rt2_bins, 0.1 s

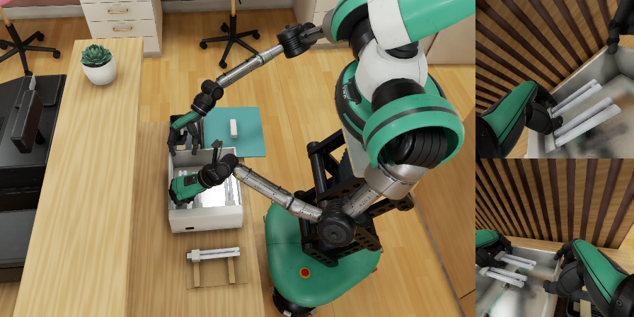R 549 -62 101, -3 68 -73, 100 5 1, 32, tips 16 15 124, 15 79 125, 7 43 74, -10 40 66, -22 39 59. L 552 105 80, 19 7 -98, -98 -3 -19, 12, tips 14 -28 124, 15 -64 125, 7 -45 63, -10 -43 56, -22 -42 51. Base. Camera 427 716 1134, -4 -58 -81, -100 4 2

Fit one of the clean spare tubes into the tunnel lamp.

0 128 128 128 128 128 128 167 128 128 128 128 128 128 128 128 128 128 128 128 128 128 128 128 128 128 128 128 128 255 128 128 128 128 128 128 128 128 128 128 128 128 128 128 128 128 128 128
